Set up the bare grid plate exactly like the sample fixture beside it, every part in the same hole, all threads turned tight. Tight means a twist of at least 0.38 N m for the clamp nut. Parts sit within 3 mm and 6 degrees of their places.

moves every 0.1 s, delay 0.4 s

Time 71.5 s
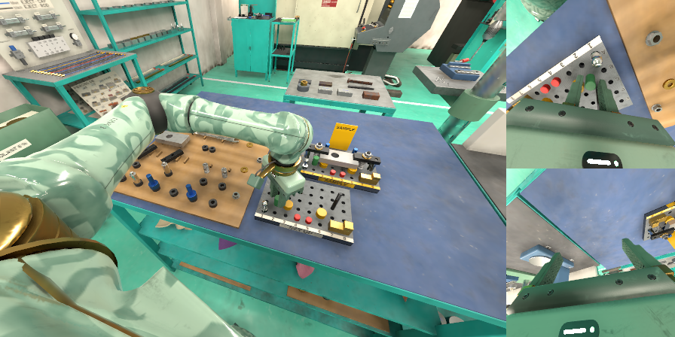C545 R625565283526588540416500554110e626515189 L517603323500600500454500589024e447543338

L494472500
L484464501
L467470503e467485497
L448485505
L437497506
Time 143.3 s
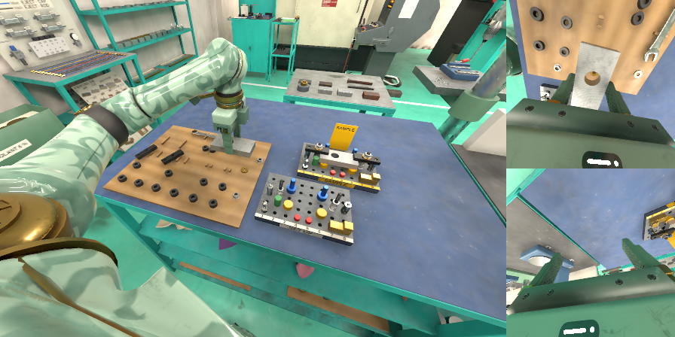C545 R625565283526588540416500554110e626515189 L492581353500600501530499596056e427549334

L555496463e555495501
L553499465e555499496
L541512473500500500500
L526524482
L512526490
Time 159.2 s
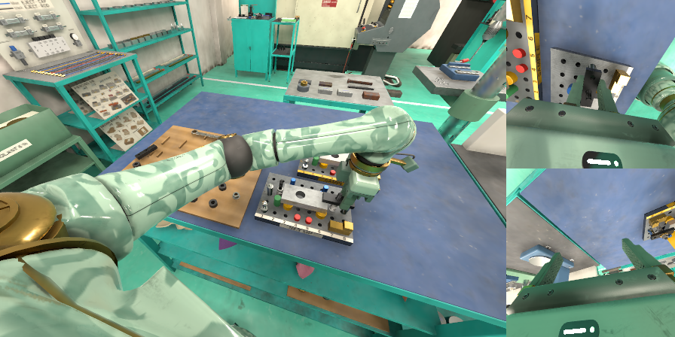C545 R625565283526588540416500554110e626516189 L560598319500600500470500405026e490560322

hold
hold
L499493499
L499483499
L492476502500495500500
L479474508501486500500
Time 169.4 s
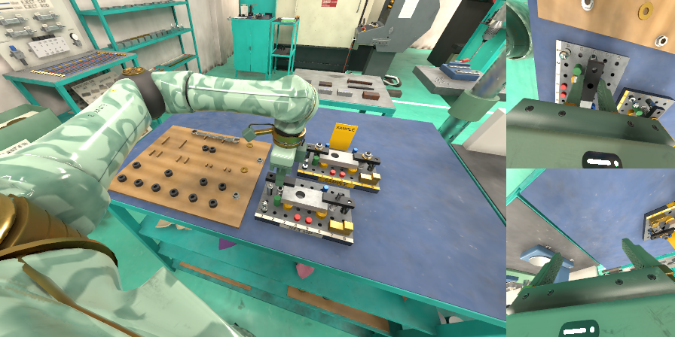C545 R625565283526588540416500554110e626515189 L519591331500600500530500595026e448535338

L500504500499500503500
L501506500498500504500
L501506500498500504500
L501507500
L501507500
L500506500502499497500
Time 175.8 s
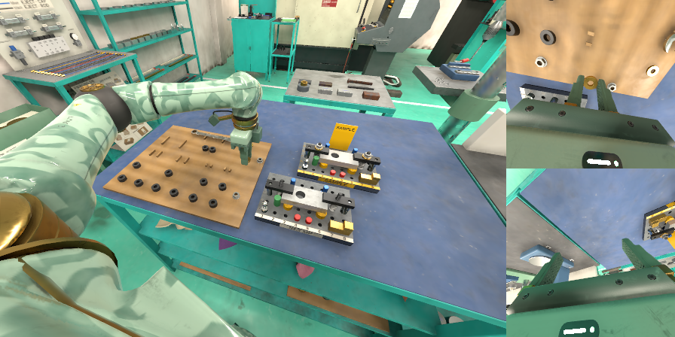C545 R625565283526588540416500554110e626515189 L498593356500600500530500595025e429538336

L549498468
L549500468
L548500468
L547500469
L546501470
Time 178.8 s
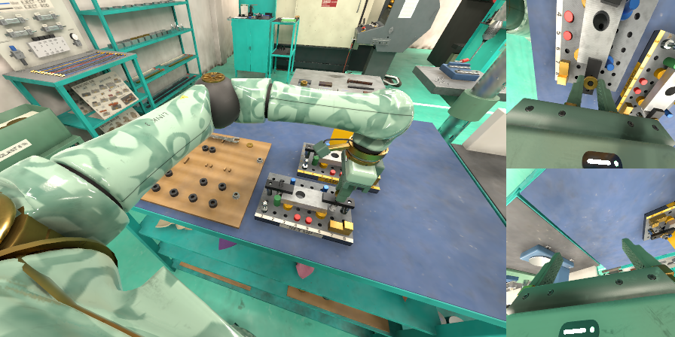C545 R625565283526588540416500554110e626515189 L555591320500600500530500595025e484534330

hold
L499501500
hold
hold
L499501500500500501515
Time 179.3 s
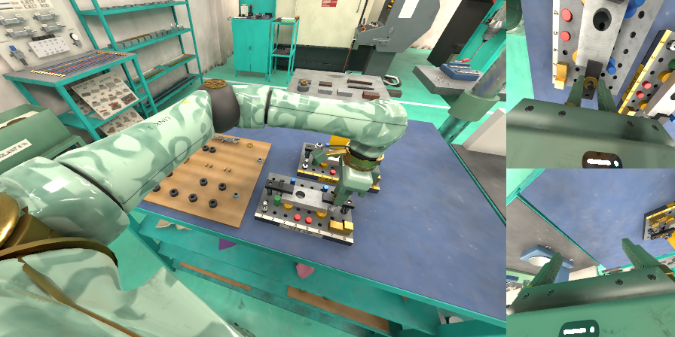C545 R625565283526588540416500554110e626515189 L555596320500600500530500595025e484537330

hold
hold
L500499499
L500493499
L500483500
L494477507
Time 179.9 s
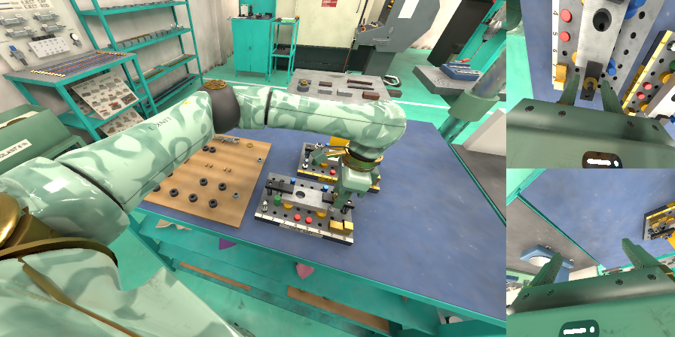C545 R625565283526588540416500554110e626515189 L555596320499600500530500595040e484537330

L484476519
L474482532
L466490543
L462497548500500500500
L461500549
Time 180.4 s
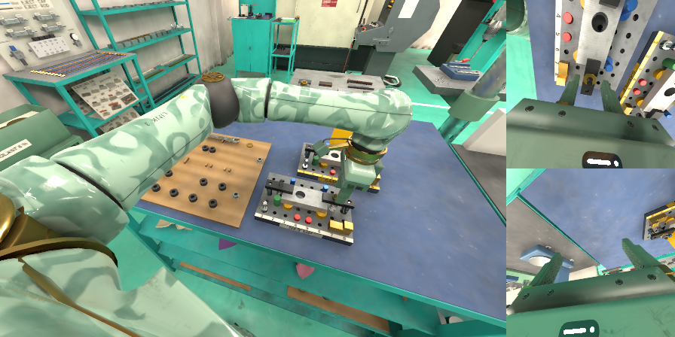C545 R625565283526588540416500554110e626515189 L553589322499600500530500595040e481532331

L461501549
L462501548
L461501549
L461501548
L462501548
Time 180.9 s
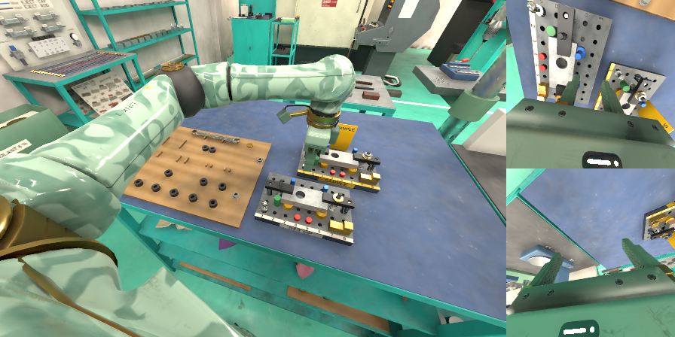C545 R625565283526588540416500554110e626515189 L534585347500600500530500595040e462533337

L462502548
L463508547
L465517545
L472526537501500499500
L481534524
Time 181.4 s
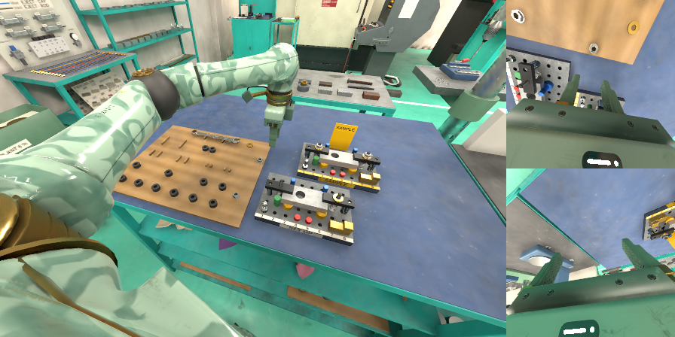C545 R625565283526588540416500554110e626515189 L511586376500600499530501595040e451536338

L490533512
L497525505
L501515501
L500507500
L500501500
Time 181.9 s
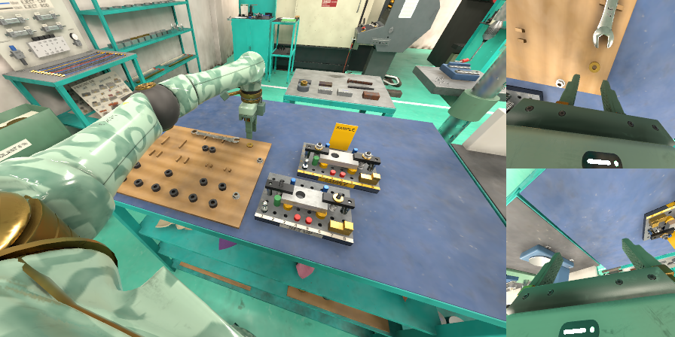C545 R625565283526588540416500554110e626515189 L498599393500600499530501595040e452544338

hold
hold
hold
hold
hold
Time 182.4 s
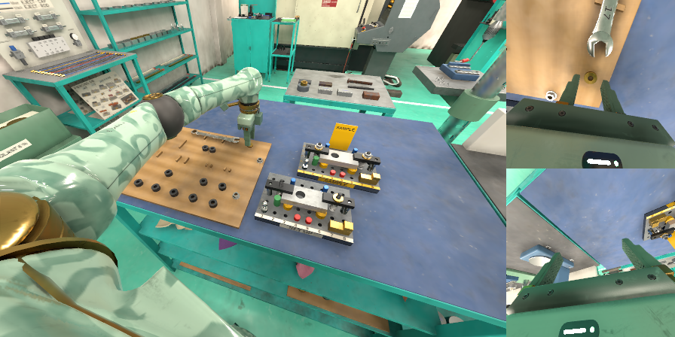C545 R625565283526588540416500554110e626515189 L497605394500600500530500595040e452546337

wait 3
L499505499
L499511499
L499512500
L500509500
L500504499
hold
L500500500
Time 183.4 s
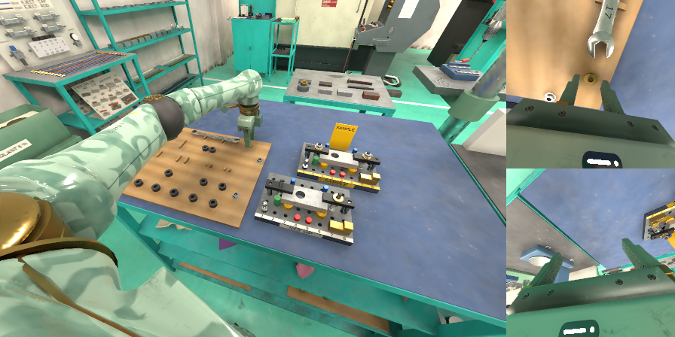C545 R625565283526588540416500554110e626515189 L497608394500600500530500595040e453548337

L500500500
L500500500500500500460
hold
L500501500500500500500
hold
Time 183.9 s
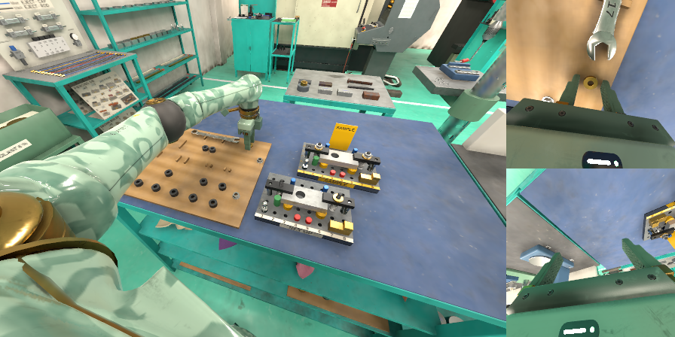C545 R625565283526588540416500554110e626515189 L497610394500600500530500595040e453549337

hold
hold
L500490499
L500478498
L502464494
L504457487
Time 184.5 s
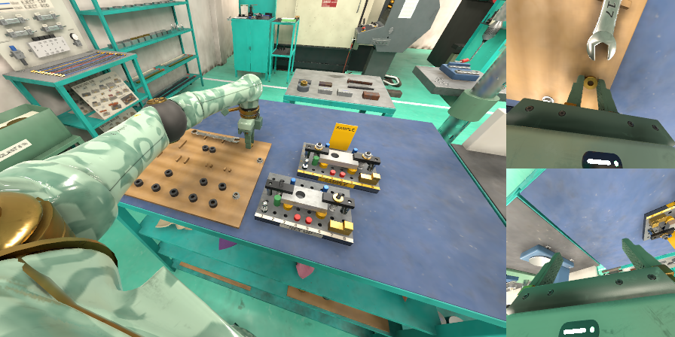C545 R625565283526588540416500554110e626515189 L497610394500600500530500595025e453548337

L509457473
L514462460
L517476450499500501500e485483500
L519489444
L520496441
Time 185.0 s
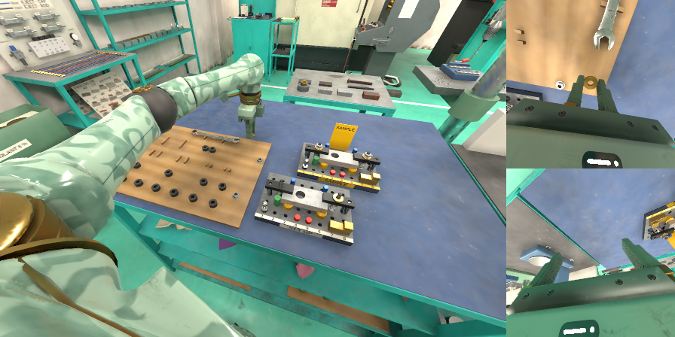C545 R625565283526588540416500554110e626515189 L500591388500600501530499595025e447541338

L521498441
L521500441
L520501442
L517503449
L514505458
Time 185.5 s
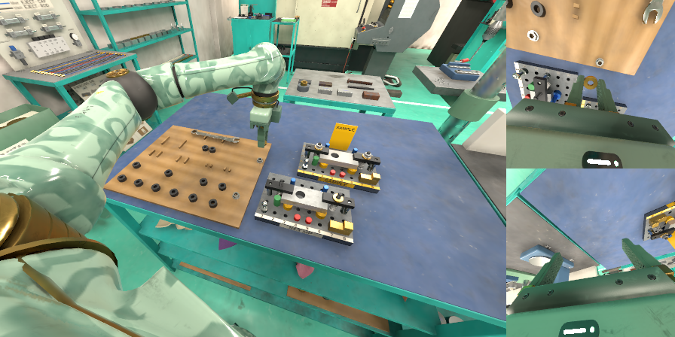C545 R625565283526588540416500554110e626515189 L510585358500600501530499595025e441535338

L511507470
L507507482
L503505490
L500502496
hold
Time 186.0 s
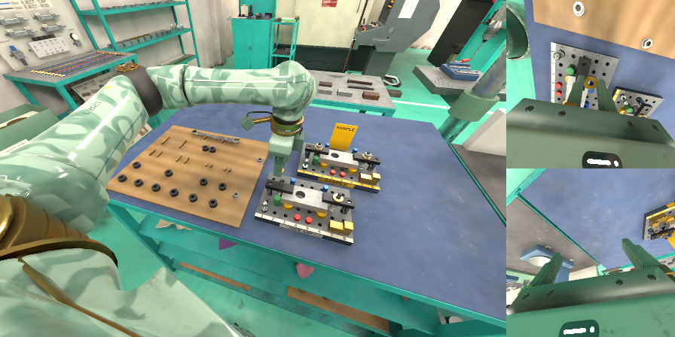C545 R625565283526588540416500554110e626515189 L519587333499600500530500595025e447533338

hold
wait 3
L499501499
L499503499
L500504499
L500503500
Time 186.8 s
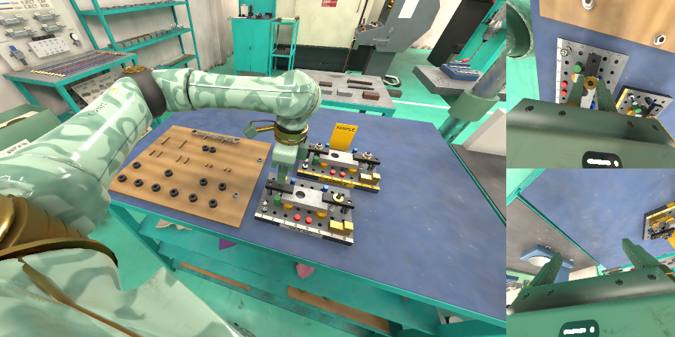C545 R625565283526588540416500554110e626515189 L520588331500600500530501595025e448534338

L500503500501500500500
L500504499
hold
hold
hold
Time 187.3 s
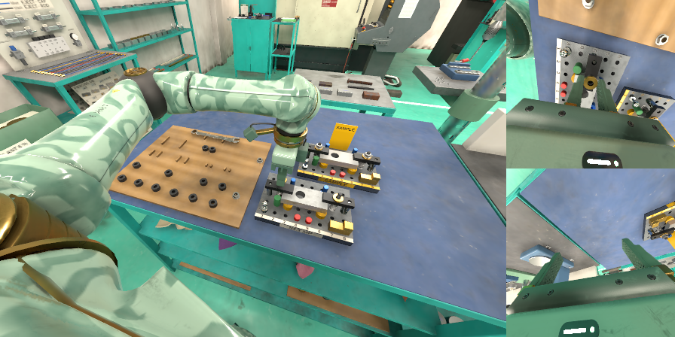C545 R625565283526588540416500554110e626515189 L520590331499600500530500595025e448535338

L499505500
L499510500
L499511500
L500508500
L500504500
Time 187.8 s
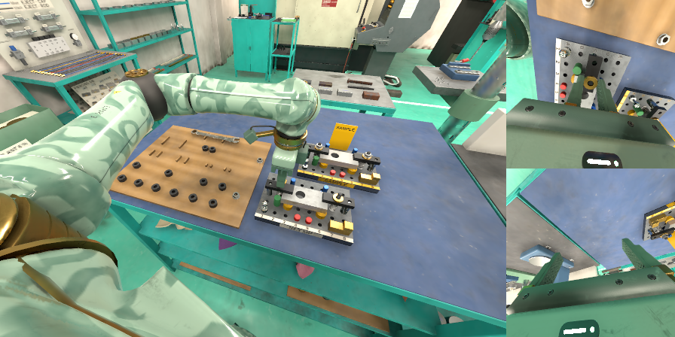C545 R625565283526588540416500554110e626515189 L520592331499600500530500595025e448536338

hold
hold
L500501499500500500511
hold
hold
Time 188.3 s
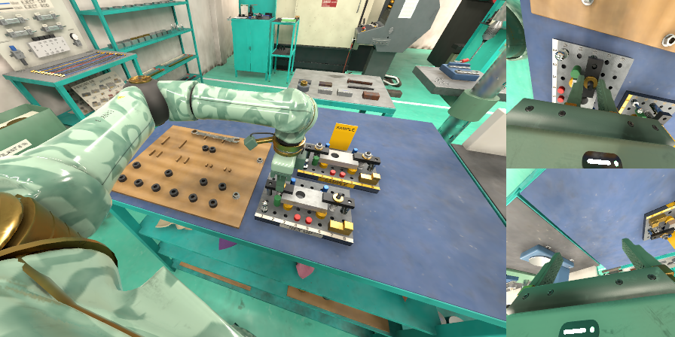C545 R625565283526588540416500554110e626515189 L520595331499600500530500595025e448538338

hold
L499497500
L499488500
L497480500500499500500
L484479500500494500500
L469482501500488500500
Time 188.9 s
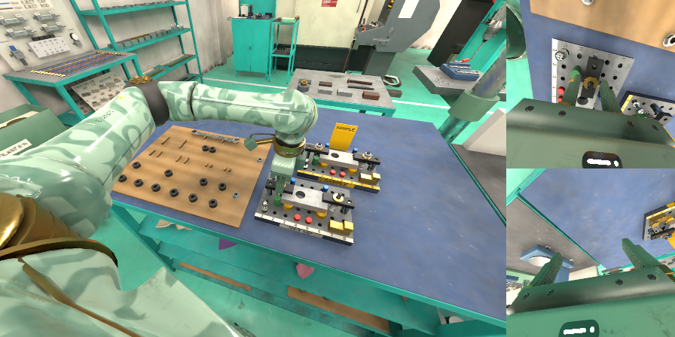C545 R625565283526588540416500554110e626515189 L520596331499600500530500595036e448538338

L457489501500483500500
L452497502499480500500
L453509502499480500500
L457520501500480501500
L469530501500481501500
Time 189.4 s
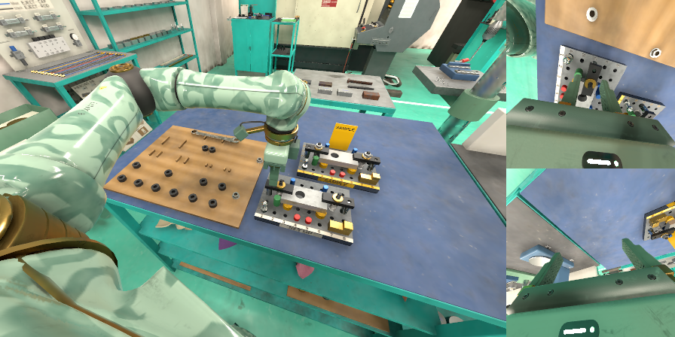C545 R625565283526588540416500554110e626515189 L508586331500600501514499599036e436531337

L481534501500483500500
L491528500500488500500
L496520499500494500500
L499510500500498500500
L500502500500499500500
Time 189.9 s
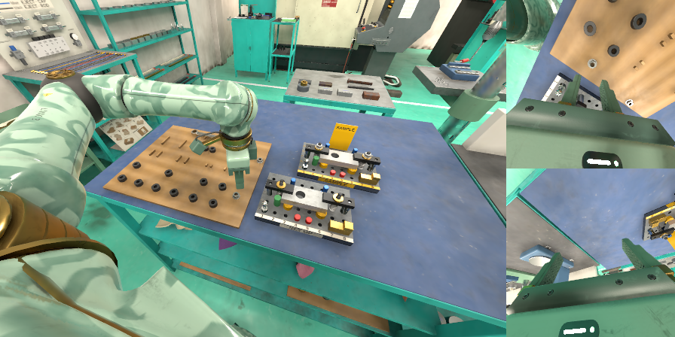C545 R625565283526588540416500554110e626516189 L489596332500600500481500598036e417537332

hold
hold
L499499500500500500495
hold
L500500499
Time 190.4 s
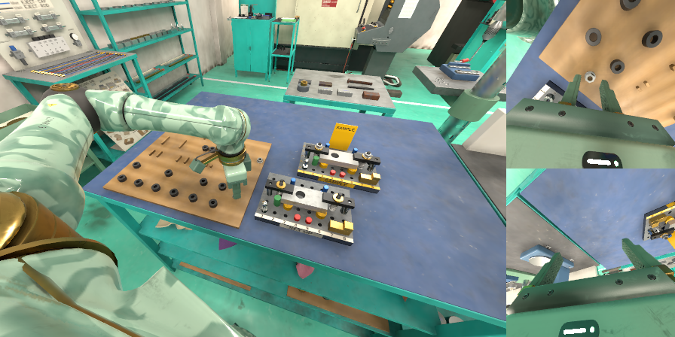C545 R625565283526588540416500554110e626515189 L488604332500600500472500596036e416539331

hold
hold
hold
L500505500500497500500
L501511499500494500500
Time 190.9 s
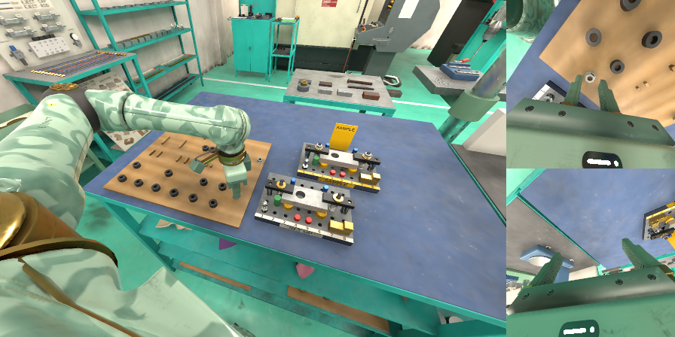C545 R625565283526588540416500554110e626515189 L488604332500600500472500596031e416539331

L501512499500494500500
L500509500
L499505499
hold
hold
hold
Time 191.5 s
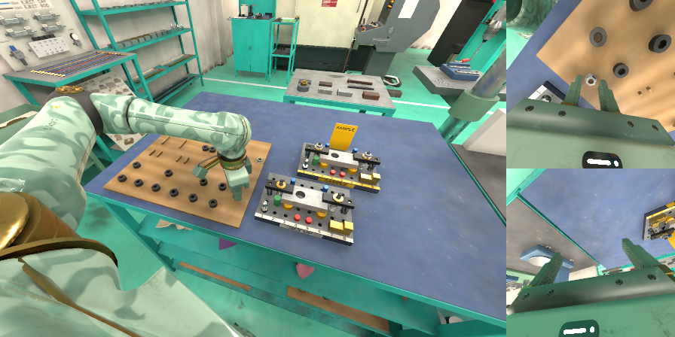C545 R625565283526588540416500554110e626515189 L488608332500600500465500594031e417541331

L500499500500500500469
hold
hold
hold
hold
hold
